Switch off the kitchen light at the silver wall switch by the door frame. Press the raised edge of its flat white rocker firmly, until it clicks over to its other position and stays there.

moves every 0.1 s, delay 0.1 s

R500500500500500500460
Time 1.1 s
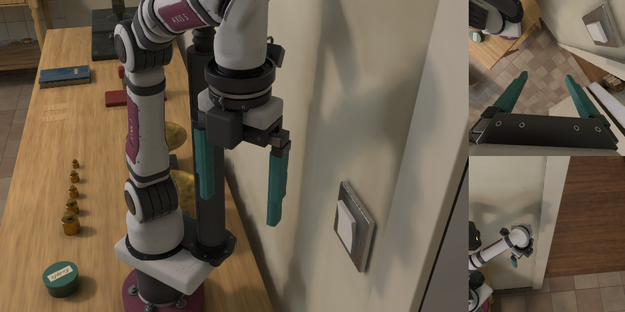C534 R502596361500600500586500449080

R501501500501501498460
R502502500504504495460
R504503500506506492460
R506504501508508489460
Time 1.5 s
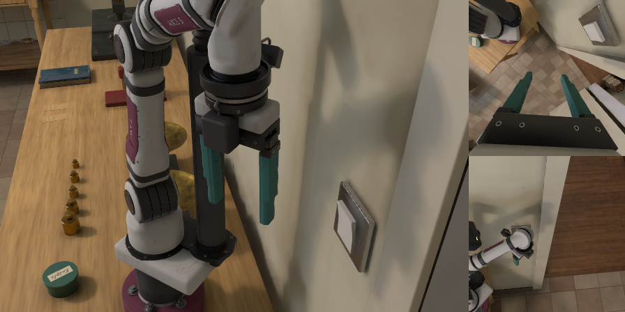C534 R503597361507600505583497445046

R507505501509509487460
R508505500509509487464
R508505500509509487500
R508505500509510487500
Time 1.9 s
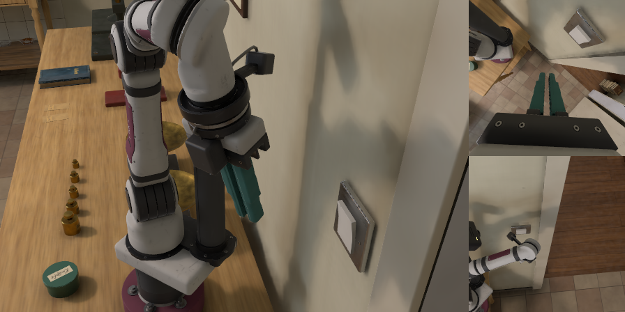C534 R506599361527595517574491433000

R508505500509510488500
R509504499509509488500
R509504499509509487500
R509503500509509487500
